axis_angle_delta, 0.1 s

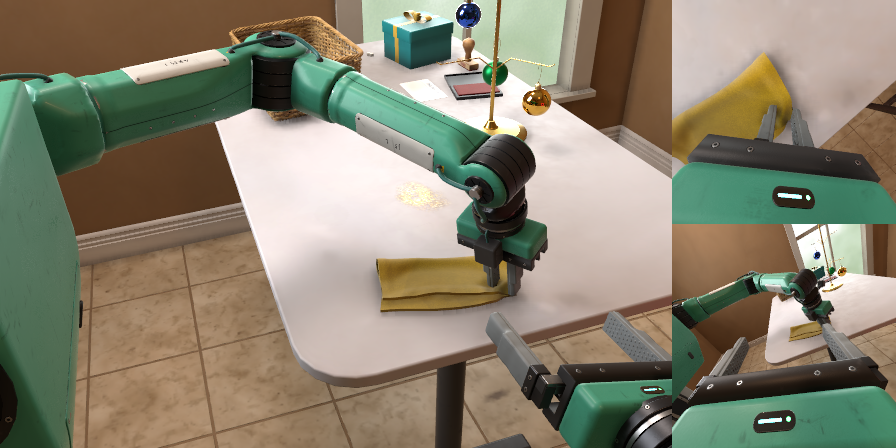R 563 -160 972, 3 100 -7, 97 -4 -26, 110. L 686 137 769, 19 12 -97, 55 -84 0, 22. Camera 282 -520 1373, 20 81 -55, 96 -28 -7

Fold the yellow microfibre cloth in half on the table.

right position: 0.1 0.0 0.1; rotation: 0.17 -0.94 -0.29 0.1
left position: -0.2 0.1 -0.2; rotation: 0.59 0.81 0.01 0.1; gripper: 1.2
